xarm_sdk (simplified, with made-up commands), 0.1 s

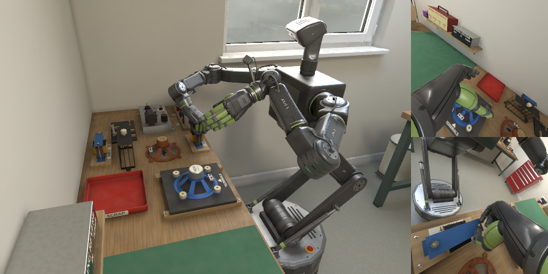R 461 -111 88, 0 1 -100, -68 73 1, 5, tips 18 33 107, 18 61 108, 7 43 74, -10 40 66, -21 39 59. L 499 173 322, 66 -51 -56, -61 -80 1, 96, tips 15 12 123, 21 -106 124, 4 -106 125, -13 -107 122, -28 -104 102. Base. Camera 751 971 698, -25 -84 -49, -96 28 2
right.set_servo_cartesian([460.9, -110.5, 87.6, 179.5, 0.1, -137.1])
right.set_gripper_position(41)
right.move_thumb(17.6, 32.6, 106.5)
right.move_index(18.0, 61.0, 107.7)
right.move_middle(6.5, 43.5, 73.6)
right.move_ring(-9.8, 39.8, 66.0)
right.move_little(-21.5, 38.8, 59.3)
left.set_servo_cartesian([499.4, 173.2, 321.7, 179.2, -56.1, -36.7])
left.set_gripper_position(850)
left.move_thumb(15.0, 12.0, 123.1)
left.move_index(21.1, -105.6, 124.2)
left.move_middle(4.0, -106.2, 125.3)
left.move_ring(-12.6, -106.9, 121.5)
left.move_little(-28.2, -104.4, 102.2)
base.move(0.0, 0.0, 0.0)

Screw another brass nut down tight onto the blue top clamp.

right.set_servo_cartesian([459.4, -109.4, 87.6, 179.9, -0.2, -110.1])
right.set_gripper_position(0)
right.move_thumb(17.1, 36.3, 106.6)
right.move_index(19.0, 56.0, 107.7)
right.move_middle(6.5, 43.9, 73.2)
right.move_little(-21.3, 38.8, 59.4)
left.set_servo_cartesian([499.1, 173.3, 321.8, 179.3, -56.1, -36.8])
base.move(-0.1, 0.0, 0.0)
